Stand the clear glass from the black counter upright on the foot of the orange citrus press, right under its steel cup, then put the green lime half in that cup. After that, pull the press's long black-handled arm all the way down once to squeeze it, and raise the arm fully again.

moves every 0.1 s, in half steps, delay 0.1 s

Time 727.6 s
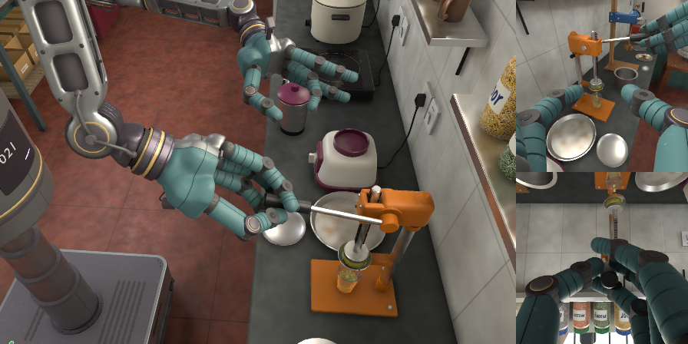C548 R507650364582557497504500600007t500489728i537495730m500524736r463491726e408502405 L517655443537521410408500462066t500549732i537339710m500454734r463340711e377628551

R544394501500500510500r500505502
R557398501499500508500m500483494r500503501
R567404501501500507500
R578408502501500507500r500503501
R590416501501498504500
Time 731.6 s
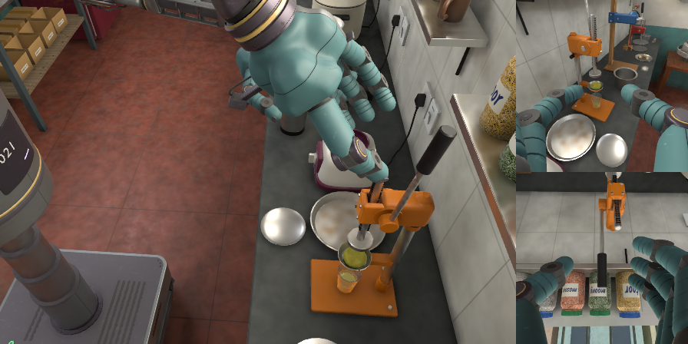C548 R538604364565576498504499600099t500436732i537562734m500563734r463562734e391474360 L517655443537520409408500462066t500549732i537339710m500454734r463340711e377628551

R449488500
R472494499t500499500
hold
R499498496
hold
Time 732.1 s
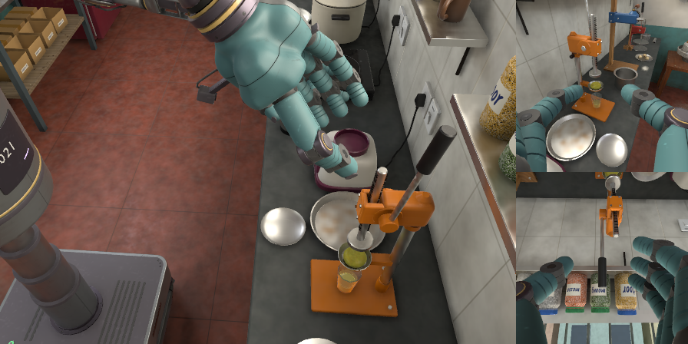C548 R529603364564577497504500600099t500435732i537562734m500563734r463562734e383468362 L517655443537521410408500462066t500549732i537339710m500454734r463340711e377628551

hold
hold
hold
R496494501
hold
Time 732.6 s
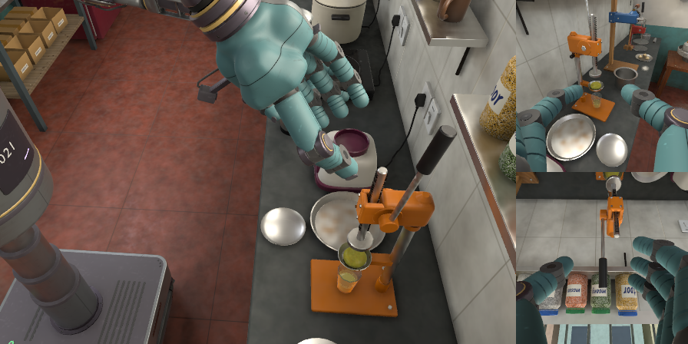C548 R529603364564577497505500600099t500435732i537562734m500563734r463562734e384469361 L517655443537521410408500462066t500549732i537339710m500454734r463340711e377628551

hold
hold
hold
hold
hold
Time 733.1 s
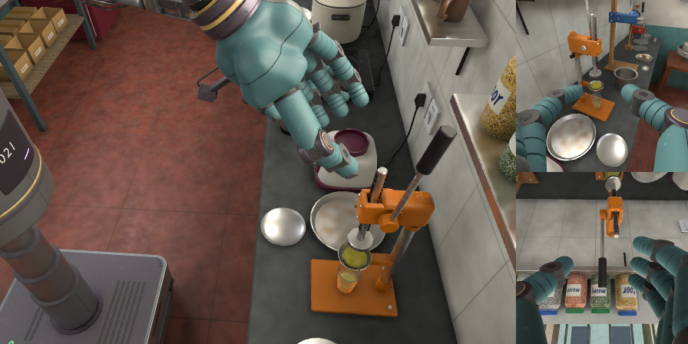C548 R529602364564577497505500600099t500435732i537562734m500563734r463562734e383468361 L517655443537521410408500462066t500549732i537339710m500454734r463340711e377628551

hold
hold
hold
hold
hold
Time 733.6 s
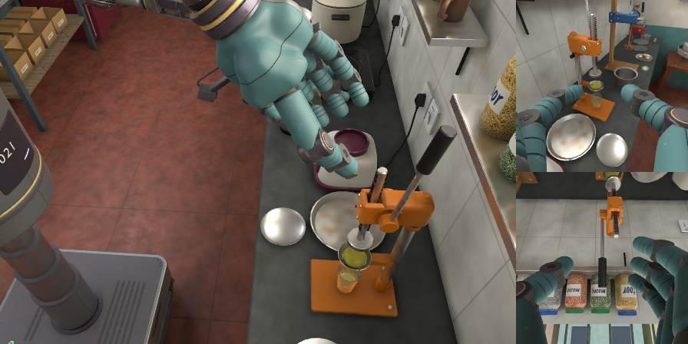C548 R529602364564577497505500600099t500435732i537562734m500563734r463562734e383468361 L517655443537521410408500462066t500549732i537339710m500454734r463340711e377628551

hold
hold
hold
hold
hold
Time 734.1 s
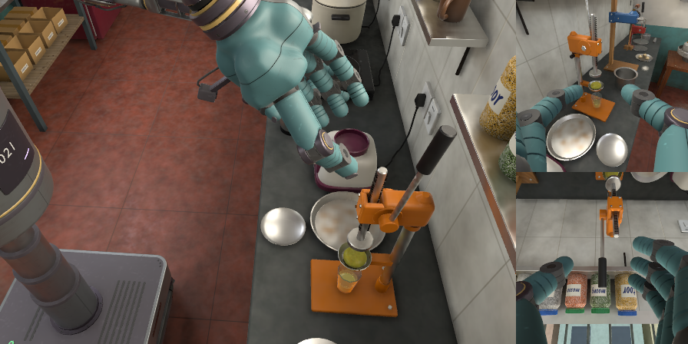C548 R529602364564577497505500600099t500435732i537562734m500563734r463562734e383468361 L517655443537521410408500462066t500549732i537339710m500454734r463340711e377628551

done
